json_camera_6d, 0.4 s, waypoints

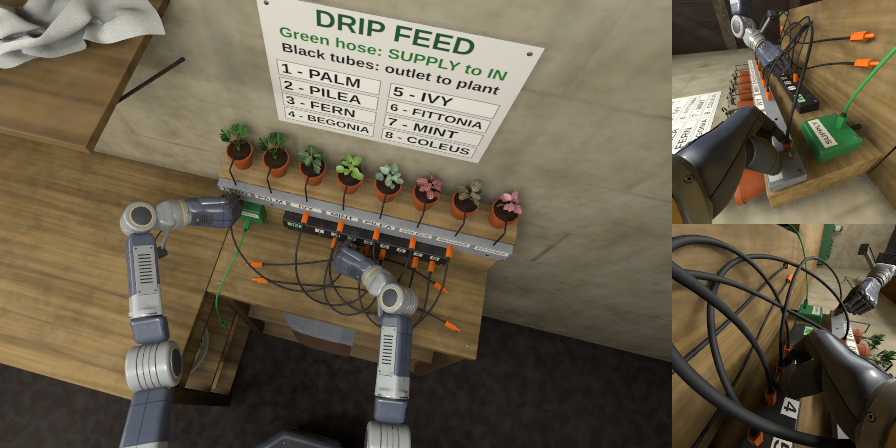R 39 61 1206, 7 -53 84, -100 -9 3, 0, tips 17 38 123, 16 59 125, 6 45 62, -10 43 56, -22 42 51. L -248 -55 1131, 31 -48 82, -93 -35 15, 0, tips 18 -38 123, 16 -59 126, 7 -45 62, -10 -43 56, -22 -42 51. Base. Camera 1985, 1 -38 -93
{"right": {"position": [0.039, 0.061, 1.206], "rotation": [-0.058, 0.842, 0.537, -0.996, -0.087, 0.030], "gripper": 0.000, "thumb": [0.017, 0.038, 0.123], "index": [0.016, 0.059, 0.125], "middle": [0.006, 0.045, 0.062], "ring": [-0.010, 0.043, 0.056], "little": [-0.022, 0.042, 0.051]}, "left": {"position": [-0.248, -0.055, 1.131], "rotation": [-0.218, 0.807, 0.549, -0.925, -0.350, 0.147], "gripper": 0.000, "thumb": [0.018, -0.038, 0.123], "index": [0.016, -0.059, 0.126], "middle": [0.007, -0.045, 0.062], "ring": [-0.010, -0.043, 0.056], "little": [-0.022, -0.042, 0.051]}, "base": [0.000, 0.000, 0.000]}

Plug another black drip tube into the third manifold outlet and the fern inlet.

{"right": {"position": [0.043, 0.055, 1.207], "rotation": [-0.062, 0.838, 0.543, -0.995, -0.096, 0.035], "gripper": 0.000, "thumb": [0.021, 0.075, 0.103], "index": [0.025, 0.020, 0.102], "middle": [0.006, 0.045, 0.063], "ring": [-0.010, 0.043, 0.056], "little": [-0.022, 0.042, 0.051]}, "left": {"position": [-0.247, -0.061, 1.133], "rotation": [-0.213, 0.803, 0.556, -0.928, -0.344, 0.141], "gripper": 0.001, "thumb": [0.019, -0.072, 0.104], "index": [0.025, -0.019, 0.102], "middle": [0.007, -0.045, 0.062], "ring": [-0.010, -0.043, 0.056], "little": [-0.022, -0.042, 0.052]}, "base": [0.000, 0.000, 0.000]}
